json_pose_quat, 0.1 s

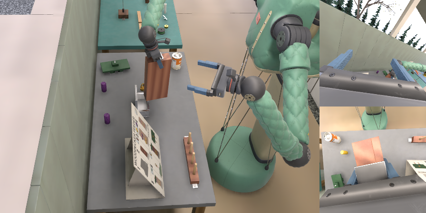R 698 105 339, -33 -12 -94, -23 97 -4, 54. L 615 617 691, 89 -45 -7, -43 -88 22, 110. Camera 856 1574 1527, -8 -69 -72, -100 8 4
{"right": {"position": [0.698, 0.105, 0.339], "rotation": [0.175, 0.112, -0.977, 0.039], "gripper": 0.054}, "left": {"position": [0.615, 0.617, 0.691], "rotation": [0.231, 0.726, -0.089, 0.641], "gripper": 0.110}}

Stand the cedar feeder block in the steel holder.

{"right": {"position": [0.705, 0.110, 0.342], "rotation": [0.171, 0.031, -0.984, 0.026], "gripper": 0.044}, "left": {"position": [0.615, 0.617, 0.692], "rotation": [0.231, 0.726, -0.090, 0.642]}}
